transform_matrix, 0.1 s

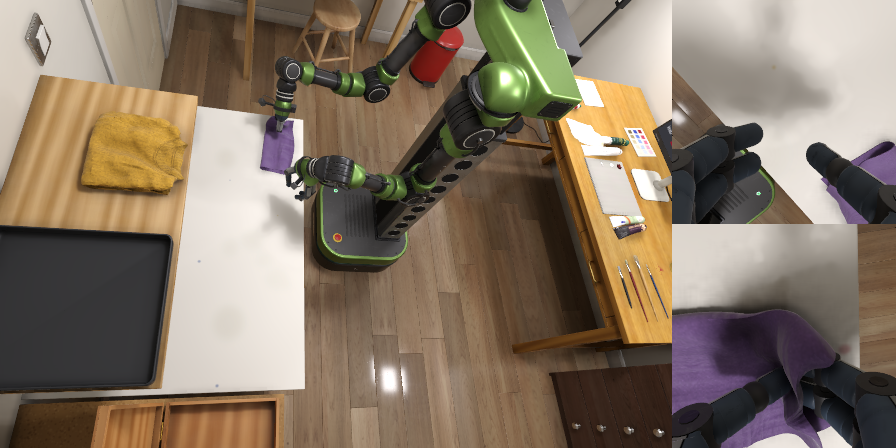R 519 -76 816, 0 -2 -100, -5 -100 2, 0, tips 0 -3 140, 12 9 145, -12 8 145. L 469 232 905, 18 1 -98, 73 -67 13, 31, tips 0 25 146, 12 -23 147, -12 -23 146. Base. Camera 644 854 2041, -24 -40 -89, -97 3 25
right matrix: 0.999 -0.049 0.001 0.519 -0.049 -0.999 -0.023 -0.076 0.002 0.023 -1.000 0.816; gripper: 0.000; thumb: 0.000 -0.003 0.140; index: 0.012 0.009 0.145; middle: -0.012 0.008 0.145
left matrix: 0.655 0.733 0.185 0.469 0.744 -0.668 0.015 0.232 0.134 0.128 -0.983 0.905; gripper: 0.031; thumb: 0.000 0.025 0.146; index: 0.012 -0.023 0.147; middle: -0.012 -0.023 0.146
base: 0.000 0.000 0.000

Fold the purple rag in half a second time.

right matrix: 0.999 -0.047 -0.002 0.518 -0.047 -0.999 -0.018 -0.073 -0.002 0.018 -1.000 0.813; thumb: 0.000 0.013 0.131; index: 0.012 -0.011 0.135; middle: -0.012 -0.010 0.135
left matrix: 0.655 0.733 0.184 0.470 0.744 -0.668 0.014 0.233 0.133 0.128 -0.983 0.905; middle: -0.012 -0.024 0.146
